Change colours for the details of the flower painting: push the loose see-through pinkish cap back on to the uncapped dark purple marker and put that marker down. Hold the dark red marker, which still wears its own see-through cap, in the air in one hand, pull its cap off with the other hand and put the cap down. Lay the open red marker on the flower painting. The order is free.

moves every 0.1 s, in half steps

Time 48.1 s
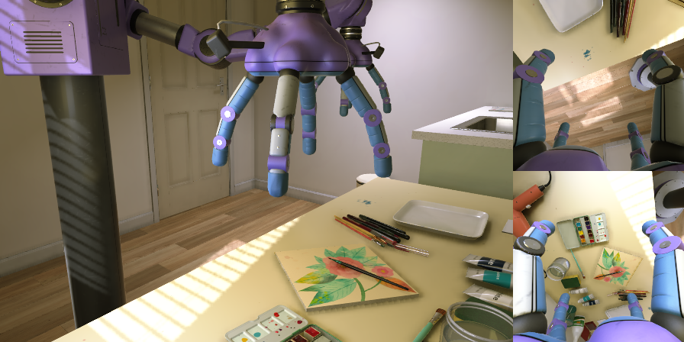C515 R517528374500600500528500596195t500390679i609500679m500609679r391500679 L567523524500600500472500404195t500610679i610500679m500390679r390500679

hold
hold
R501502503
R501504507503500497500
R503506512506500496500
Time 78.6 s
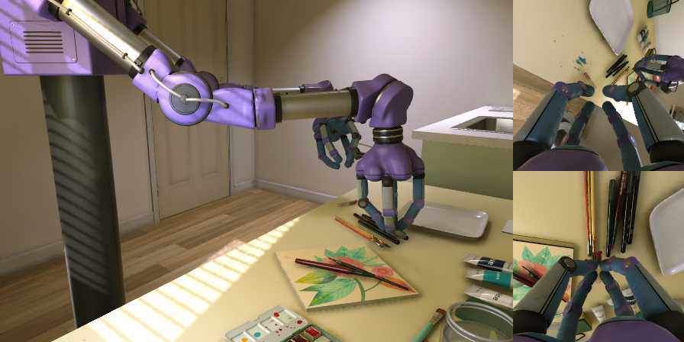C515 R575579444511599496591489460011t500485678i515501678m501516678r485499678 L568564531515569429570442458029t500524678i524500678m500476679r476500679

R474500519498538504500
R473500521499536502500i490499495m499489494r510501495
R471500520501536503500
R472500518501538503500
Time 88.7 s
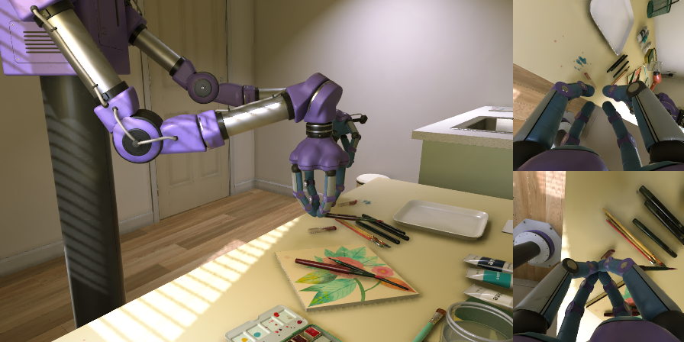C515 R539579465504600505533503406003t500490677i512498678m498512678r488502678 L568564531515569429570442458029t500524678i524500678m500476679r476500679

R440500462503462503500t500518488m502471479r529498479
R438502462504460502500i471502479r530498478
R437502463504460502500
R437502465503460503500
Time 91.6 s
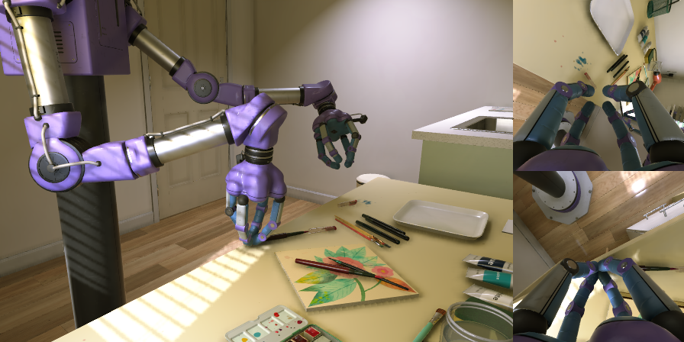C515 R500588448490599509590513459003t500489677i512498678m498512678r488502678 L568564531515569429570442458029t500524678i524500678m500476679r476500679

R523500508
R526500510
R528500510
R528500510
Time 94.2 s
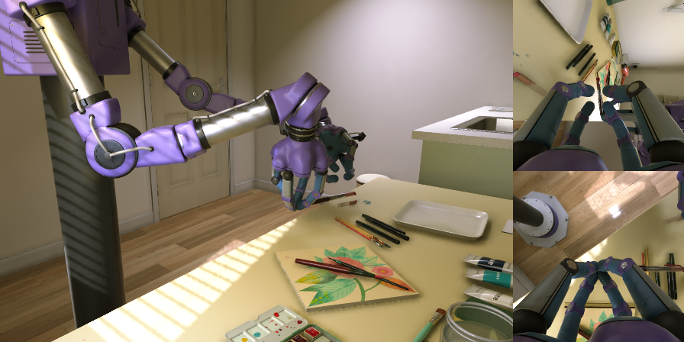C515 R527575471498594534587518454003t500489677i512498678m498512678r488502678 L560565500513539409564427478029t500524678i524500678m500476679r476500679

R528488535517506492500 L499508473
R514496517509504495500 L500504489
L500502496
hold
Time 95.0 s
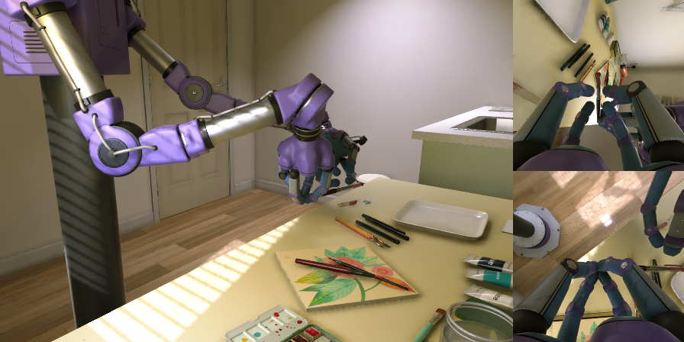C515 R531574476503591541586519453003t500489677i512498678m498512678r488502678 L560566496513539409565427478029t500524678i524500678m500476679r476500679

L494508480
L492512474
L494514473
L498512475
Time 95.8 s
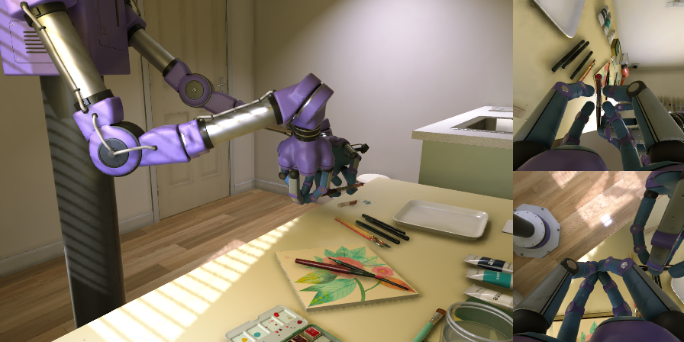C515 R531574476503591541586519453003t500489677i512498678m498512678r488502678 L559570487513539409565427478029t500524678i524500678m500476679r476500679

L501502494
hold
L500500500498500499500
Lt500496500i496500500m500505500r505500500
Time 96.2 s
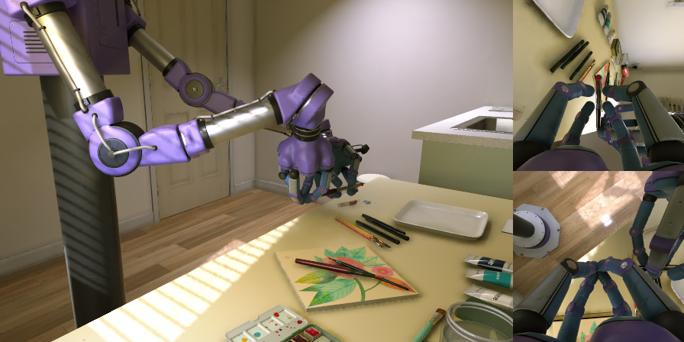C515 R531574476503591541586519453003t500489677i512498678m498512678r488502678 L559571486513538409564427479029t500524678i524500678m500476679r476500679

hold
Lt500496500i496500500m500505500r506500500
Lt500501500i495500500m500505500r506500500
Lt500499499i498500499m500502499r503500498
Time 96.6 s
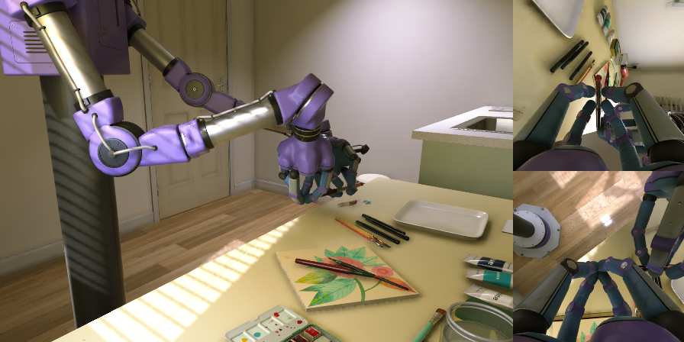C515 R531574476503591541586519453003t500489677i512498678m498512678r488502678 L559571486513538408564426479022t500521679i521500679m500480680r480500680

Lt500491495i487500493m500513493r513500492
Lt500482490i477500485m499523485r523499484
Lt500479487i471501480m499529480r530499480
Lt500482489i475504483m497524483r525497484
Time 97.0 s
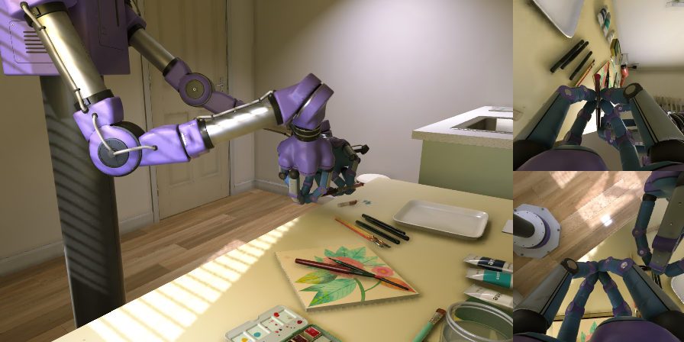C515 R531574476502591541586519453003t500490677i512498678m498512678r488502678 L559571486513538408564426479011t500517676i515497676m502486676r487503676

Li476505484r522495485
Li476506484r521493486
Li476507484m496524484
Li476508484r520492486
hold
Li476509484m495524483r520491486
R502498501 L498500499
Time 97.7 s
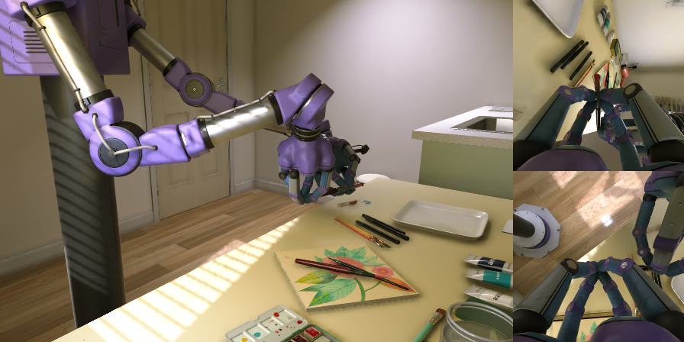C515 R531574476502591541586519453003t500490677i512498678m498512678r488502678 L559571486513538408564426479011t500517676i515497676m502486676r488504675

R504498502 L496500498i476510484r520490486
R507498503 L495502498
R508498501 L492502499i476511484r520488487
R510498502 L488504497
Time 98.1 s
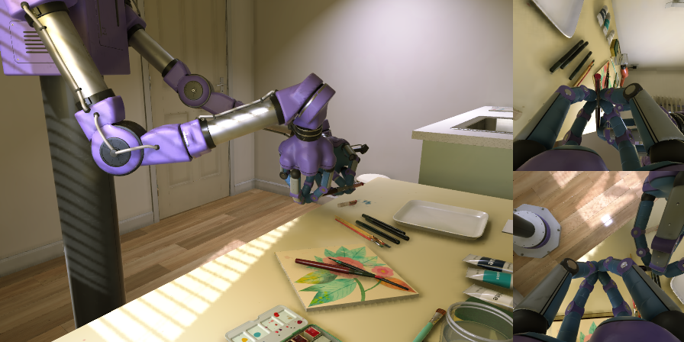C515 R532574476502591541586519453003t500489677i512498678m498512678r488502678 L559570486514538409564426479011t500517676i515498676m503486676r488504675

R512496503 L486506496
R514494504 L485508495t501482489i475511483m492524484r518486487
R514492504 L483508495
R514492504
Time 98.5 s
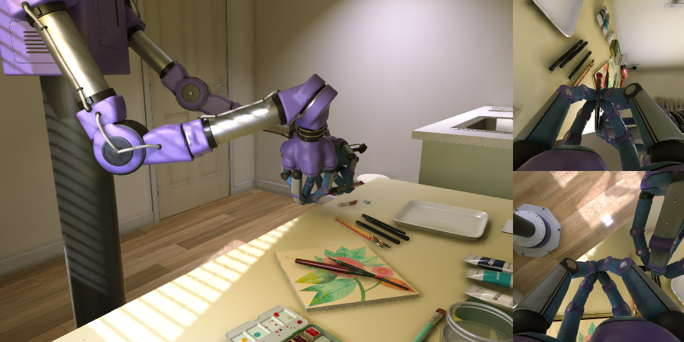C515 R533574476501591541586519454002t500488678i511496677m497510677r487500679 L558570486515538409564426480011t500518677i516499676m504487676r489504675

L485510495t500482489i474501483m496524483r522496484
Rt500520487
R512490503
hold
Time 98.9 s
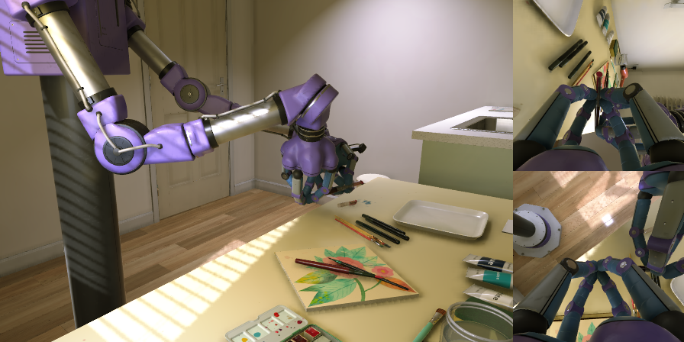C515 R533574476501591540587519454002t500488678i511496677m497510677r487500679 L558570486515538409564426480010t500518677i517499676m506488675r490505675

hold
R508492501 L487510494
R505494502 L491510496
R502494501 L495508498
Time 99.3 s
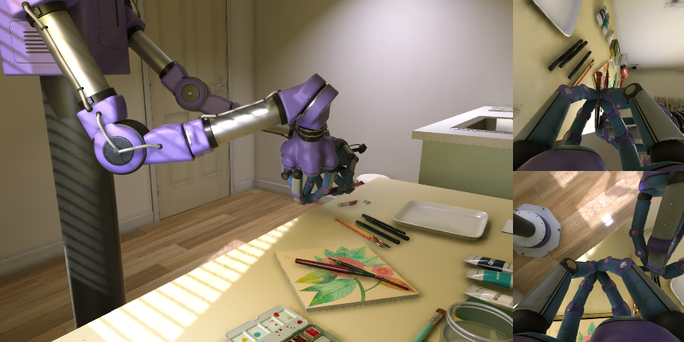C515 R533574476501591541586519454002t500489678i511496677m497510677r487500679 L558570486515538409564426480010t500518677i516499676m505488675r490505675

R498494499 L500506500
R496496498 L502504501
R496498500 L504502502
hold
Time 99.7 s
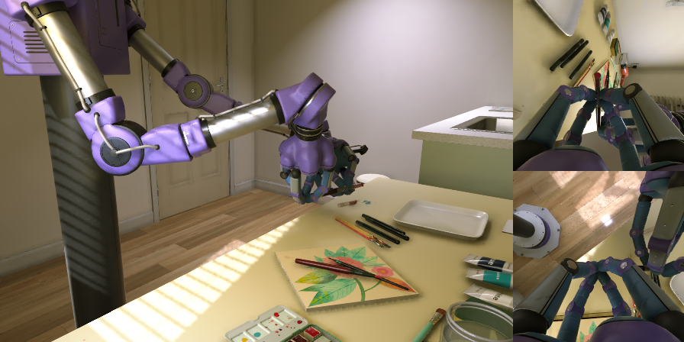C515 R532573476502591541586519453002t500490677i511498678m497512678r487502678 L558571486513538408564426479010t500517677i516498676m504487676r489505675

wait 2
Lt500491495i487502492m498513492r512497492
Lt500501500i499500500m500501500r501500500
Lt500502500i502500500m500498500r498500500
Lt500504500i504500500m500496500r496500500
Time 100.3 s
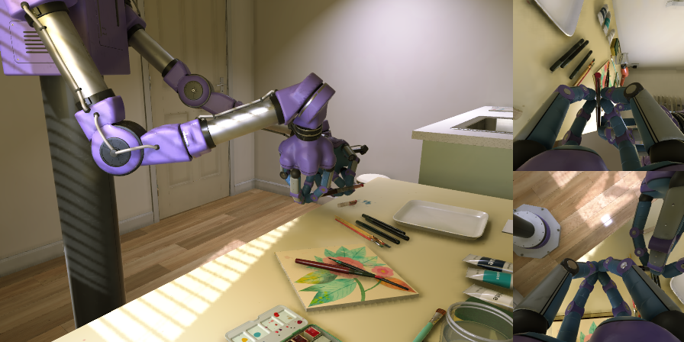C515 R532574476502591541586519453002t500490677i511498678m497512678r487502678 L558571486513538408564426479015t500519677i518497677m504485677r487505675

hold
L501500498
Li500501500
hold
L499498506
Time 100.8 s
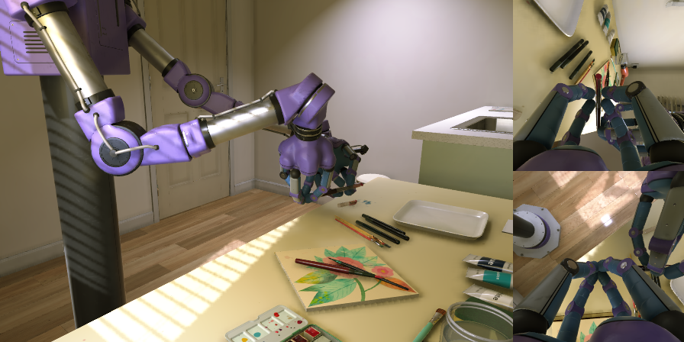C515 R532574476502591541586519453002t500490677i511498678m497512678r487502678 L558571486513538408564426479019t500521677i520498676m504483676r485505675

L498494514
L493488530t500513500i512501501m499486501r484498502
L486482546t500514501i514501502m497484502r483497503
R504500500500504500500t500503498i493502496m503493496r509498495 L471480561t500510501i512501502r485496503
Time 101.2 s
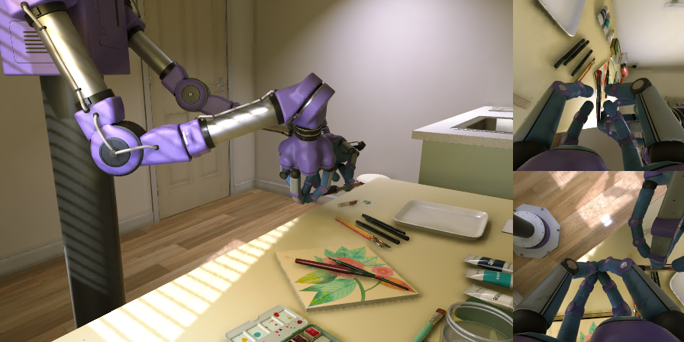C515 R532573476503591541586519453002t500490677i511498678m497511678r487502678 L557568492514538409564426479039t500532677i528499677m502473677r474503677

R510502502497510501500t500511493i481502488m503481488r520498487 L454480569m498493502r492497502
R517502505495518502500t500519487i471502479m503471479r531498478 L441480572t500500501i503501501r496498501
R526502510490528502500 L436480574
R535502511488534503500 L434480574
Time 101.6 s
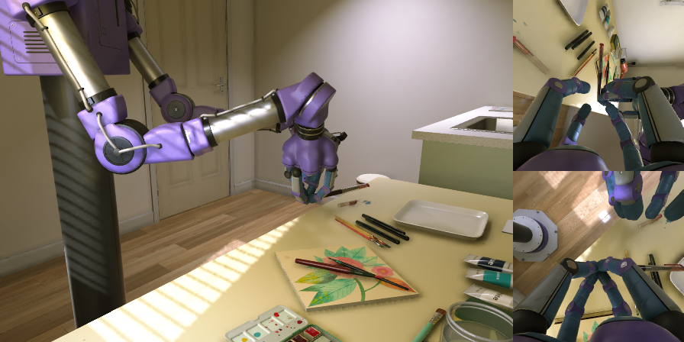C515 R536574477506593537579518442003t500489677i512497678m498511678r488502678 L545564507514539409564426479049t500535679i534500679m501466679r466500679

R539504511488536503500 L434480574r499500500
R539504511488538503500 L443484564
R536504512487538505500 L459488547m499499500
R536504512489538506500 L476492529
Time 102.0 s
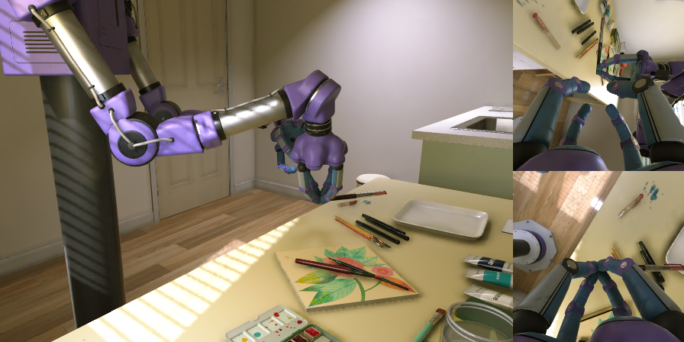C515 R544575479511596527560515422003t500489677i512497678m498511678r488502678 L534560520514539409564426479049t500534679i534500679m500466679r466500679

R537502510489538506500
R535504509490538507500
R536504512490538507500
R535504511490538509500
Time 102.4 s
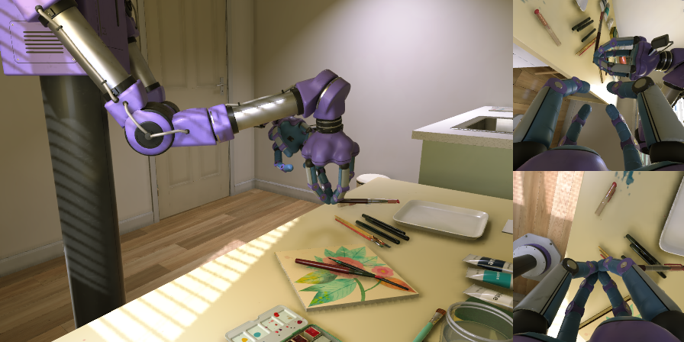C515 R551576481511598517536512407003t500489677i512497678m498511678r488502678 L532560521513538409564426479049t500535679i534500679m500465679r465500679

R535502511491538509500
R533502510494536508500
R533502510494536508500
R533504510493538510500
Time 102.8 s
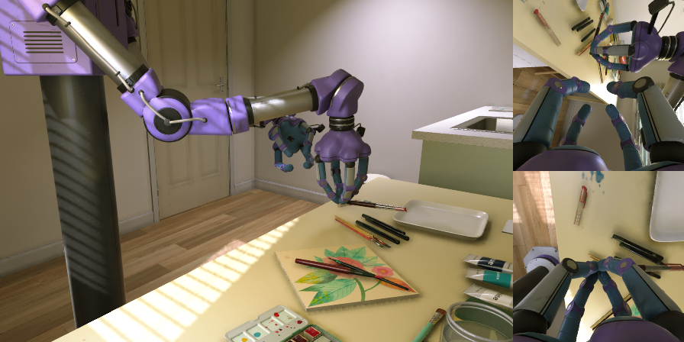C515 R558577483507599509508509401003t500489677i512497678m498511678r488502678 L532560521513538409564426479049t500535679i534500679m500465679r465500679

R533504510495538511500
R531504509496536509500
R531504509496534509500
R525510507499530508500
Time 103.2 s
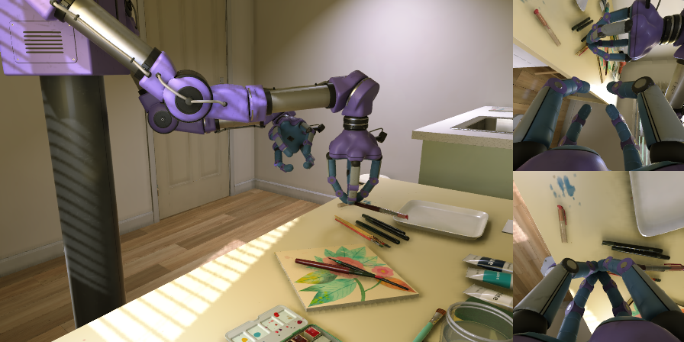C515 R565578485501600504481504402003t500489677i512497678m498511678r488502678 L532560521513538409564426479049t500535679i534500679m500465679r465500679

R518522504499520506500
R508528501499512502500
R504526502500504500500
R502518501
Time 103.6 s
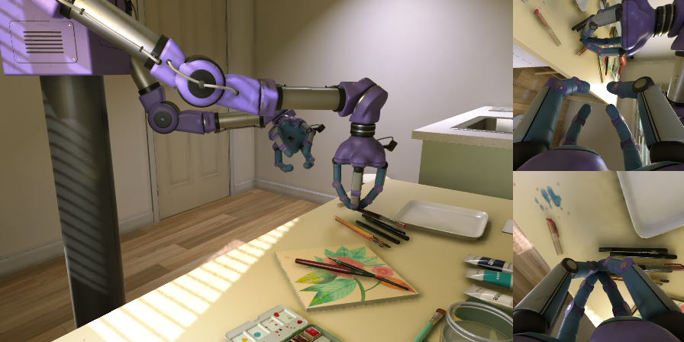C515 R567583486498600504471503404003t500489677i512497678m498511678r488502678 L532560521513538409564426479049t500535679i534500679m500465679r465500679

hold
hold
hold
hold
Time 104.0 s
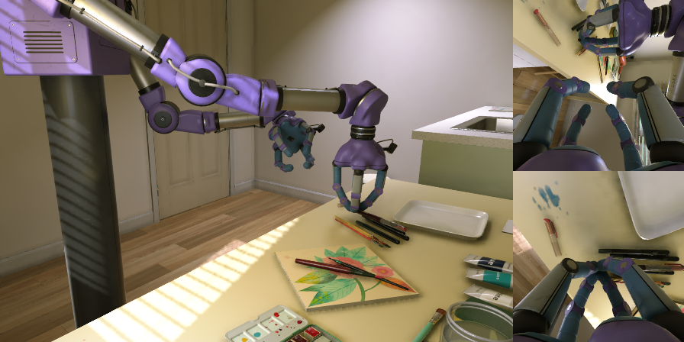C515 R567584486498600504471503404003t500489677i512497678m498511678r488502678 L532560521513538408564426479049t500535679i534500679m500465679r465500679

R500504500500502500500
R500508500502506501500
R500514500504508502500
R500516500504508502500
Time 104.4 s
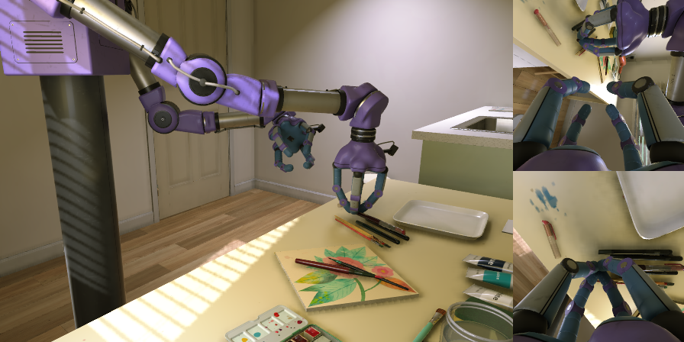C515 R567586486498600505468504406003t500489677i512497678m498511678r488502678 L532560521513538408564426479049t500535679i534500679m500465679r465500679

R498514499502506501500
R499512502
R499510502
R500506500
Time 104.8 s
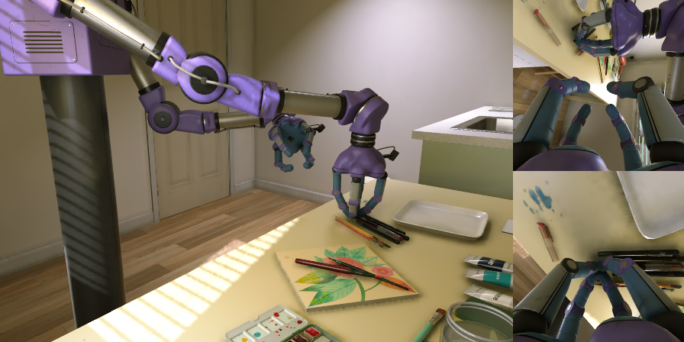C515 R567588486497600506465505406003t500489677i512497678m498511678r488502678 L532560521513538408564426479049t500535679i534500679m500465679r465500679

hold
hold
hold
Rt500516489i474503482m502474482r527498481
Rt500506495i487503491m502487491r514498490
